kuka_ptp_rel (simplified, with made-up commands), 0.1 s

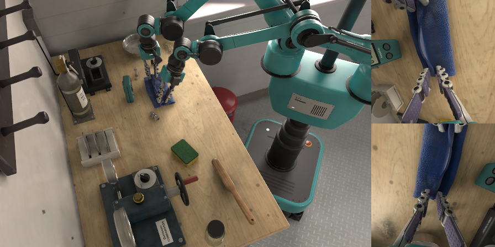R joints 65 40 135 0 90 -109, 264 -690 37, 0 0 -100, 68 -73 0, 18. L joints -68 71 107 -8 70 -67, 372 -584 37, 24 -26 -93, -64 68 -36, 18. Torso joints 213. Camera 1096 -148 1032, -53 -24 -81, -41 91 0

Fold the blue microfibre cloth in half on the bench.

R: PTP_REL {A1 -0.03, A2 0.01, A3 -0.14, A4 0.00, A5 0.00, A6 0.03}
L: PTP_REL {A1 -0.06, A2 -0.01, A3 0.08, A4 -0.27, A5 -0.20, A6 0.09}
